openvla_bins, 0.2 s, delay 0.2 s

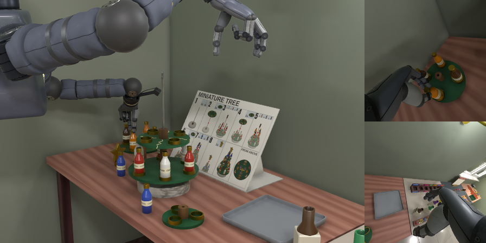R 131 -168 1097, -1 96 27, 100 2 -6, 80, tips 15 -2 124, 23 91 125, 6 96 125, -10 40 66, -21 39 60. L -204 30 1919, 0 97 26, 28 25 -93, 11, tips 15 -32 124, 24 -57 126, 5 -59 125, -11 -43 56, -22 -42 51. Base. Camera 1409, 0 -97 -26

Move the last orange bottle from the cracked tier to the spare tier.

112 143 165 136 105 122 128 128 133 128 128 129 128 129 123 128 128 128 128 128 128 128 128 118 125 128 128 128 72 128 132 128 128 121 128 128 124 128 128 129 130 128 129 129 128 128 128
